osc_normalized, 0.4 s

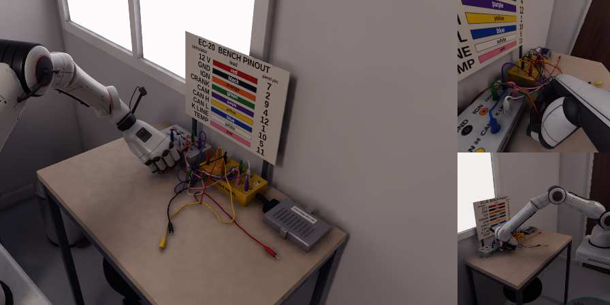R 744 215 14, 45 -3 -89, -4 -100 1, 0, tips 24 59 155, 27 74 158, 9 62 102, -14 57 91, -30 56 82. Base. Camera 57 -570 778, 65 51 -57, 65 -76 6

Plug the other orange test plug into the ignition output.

[-0.010, -0.001, 0.063, 0.011, 0.008, 0.014, 1.00, 0.007, 0.021, -0.011, 0.007, -0.016, -0.015, 0.001, 0.006, -0.035, 0.001, 0.008, -0.031, 0.002, 0.008, -0.023, 0.000, 0.000, 0.000]
